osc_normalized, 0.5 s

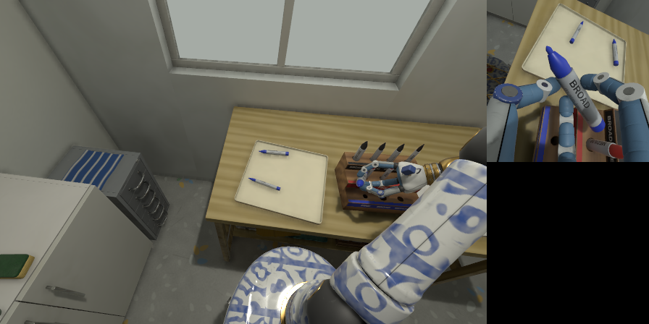R 430 -161 172, 10 82 -57, 98 -18 -8, 23, tips 0 -18 146, 22 12 147, -14 6 145. Base. Camera 14 161 751, 61 8 -79, 13 -99 0

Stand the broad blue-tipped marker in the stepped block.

[0.018, -0.169, 0.000, 0.304, 0.327, -0.362, 0.88, 0.000, 0.000, 0.000, 0.000, 0.000, 0.000, 0.000, 0.000, 0.000, 0.000, 0.000, 0.000]
